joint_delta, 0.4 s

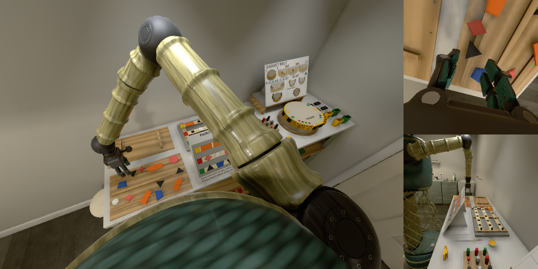R joints 111 -7 41 96 -65 -39 -6, 640 172 87, 0 0 -100, -100 4 0, 52. Torso joints 823. Base. Head -27 50. Camera 119 -35 818, 58 -29 -76, -45 -89 0

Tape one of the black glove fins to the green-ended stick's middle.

R493495493497496509504500 B500500500
